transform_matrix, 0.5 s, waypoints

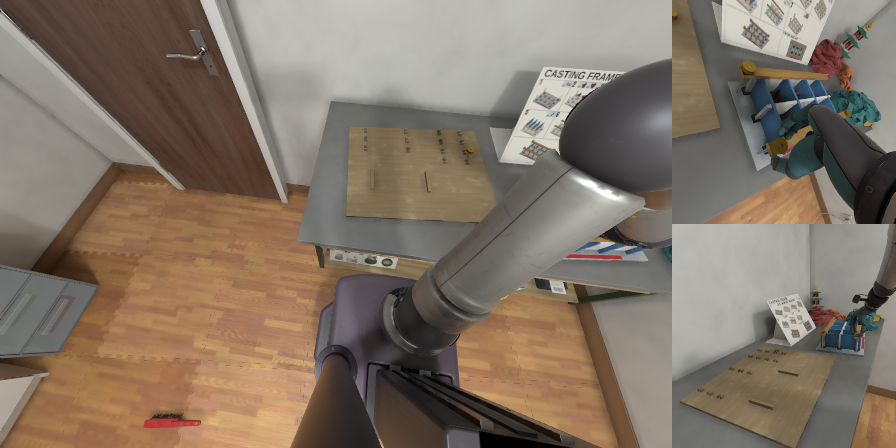R 334 -405 122, -2 1 -100, 74 -68 -2, 34, tips 15 22 124, 24 71 125, 6 71 125, -10 40 66, -21 39 59. Base. Camera 3 161 671, 44 6 -90, 14 -99 0
matrix: 0.676 0.736 -0.018 0.334 0.736 -0.676 0.011 -0.405 -0.004 -0.020 -1.000 0.122; gripper: 0.034; thumb: 0.015 0.022 0.124; index: 0.024 0.071 0.125; middle: 0.006 0.071 0.125; ring: -0.010 0.040 0.066; little: -0.021 0.039 0.059
base: 0.000 0.000 0.000

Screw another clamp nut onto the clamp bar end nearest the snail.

matrix: -0.515 0.857 -0.002 0.332 0.857 0.515 0.001 -0.405 0.002 -0.001 -1.000 0.121; thumb: 0.016 0.023 0.124; index: 0.023 0.072 0.125; little: -0.021 0.039 0.060
